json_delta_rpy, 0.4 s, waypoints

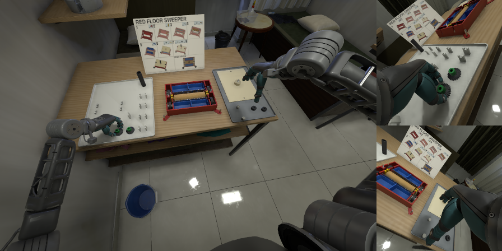R 449 -410 1077, -1 0 -100, 96 -29 -1, 96, tips 15 -12 123, 21 106 124, 4 106 125, -13 107 122. L 636 185 868, 1 -1 -100, -70 72 -1, 34, tips 15 -22 125, 24 -71 125, 6 -71 125, -10 -40 66. Base. Head -25 61. Camera 219 -27 1445, 43 -20 -88, -42 -91 0

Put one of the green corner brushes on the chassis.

{"right": {"position": {"x": 0.2, "y": 0.2, "z": 0.1}}, "left": {"position": {"x": 0.0, "y": 0.2, "z": -0.4}, "grip": 0.23, "thumb": {"thumb_x": 0.0, "thumb_y": -6.0, "thumb_z": 0.0}, "index": {"index_x": 0.0, "index_y": 5.0, "index_z": 0.0}, "middle": {"middle_x": 0.0, "middle_y": 5.0, "middle_z": 0.0}, "ring": {"ring_x": 0.0, "ring_y": -0.2, "ring_z": 0.0}}, "base": {"forward": 0.0, "left": 0.1, "turn_left": 0.0}, "head": {"pan": 0.1, "tilt": 0.0}}
